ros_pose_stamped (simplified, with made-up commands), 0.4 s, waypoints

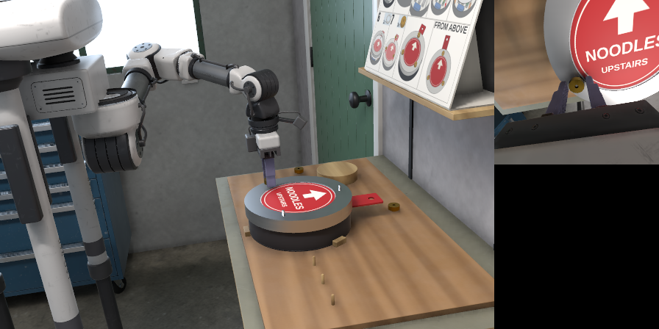R 567 87 104, 1 0 -100, 2 -100 0, 33. Base. Camera 426 -1020 564, 8 93 -35, 99 -12 -10
pose: {position: {x: 0.5671, y: 0.0873, z: 0.1036}, orientation: {x: 1.000, y: 0.009, z: 0.005, w: 0.001}}
gripper: {position: 0.0334}
base: {forward: 0.0000, left: 0.0000, turn_left: 0.000}

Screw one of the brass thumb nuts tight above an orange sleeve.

pose: {position: {x: 0.5669, y: 0.0876, z: 0.1038}, orientation: {x: 0.883, y: 0.469, z: 0.006, w: 0.003}}
